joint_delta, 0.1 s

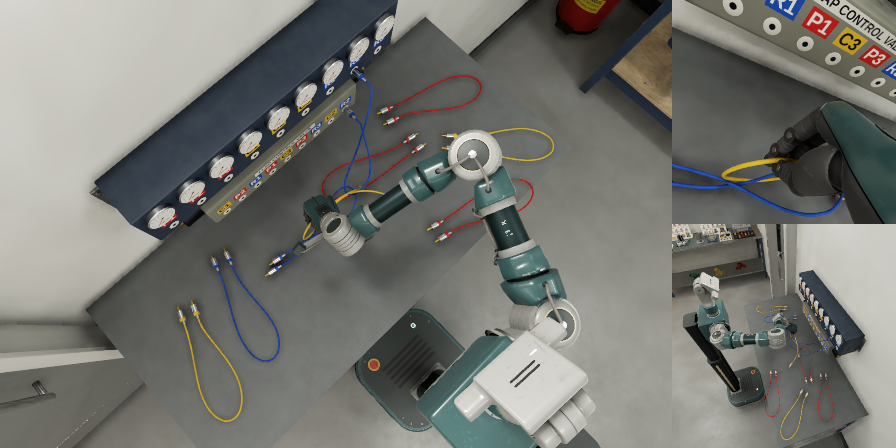R joints 99 25 -120 105 -129 67 -66, 567 -22 121, 2 10 -100, 95 -30 -1, 0, tips 16 47 122, 27 48 125, 5 43 122, -10 43 56, -22 42 51. Torso joints 768. Base. Camera 320 130 1322, 16 -15 -97, -69 -73 0

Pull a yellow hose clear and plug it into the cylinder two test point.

R504472508506512521520500t502521488i494489495m499493495r500500500l500500500 B500500500
